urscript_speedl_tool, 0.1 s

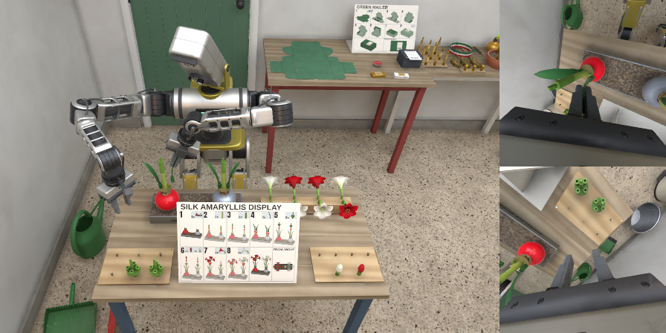R -397 996 859, 0 100 0, -57 0 -82, 36. L -251 980 1056, -42 91 0, 91 42 2, 4. Base. Camera 1254, 2 68 73, 100 -3 0

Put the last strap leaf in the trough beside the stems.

speedl(in_tool([0.000, 0.000, 0.000, 0.00, 0.00, 0.00]), a=5) # right
rq_move(171) # right
speedl(in_tool([-0.003, -0.047, 0.023, 0.00, 0.00, 0.00]), a=5) # left
rq_move(254) # left
set_base([0.000, 0.000, 0.00])
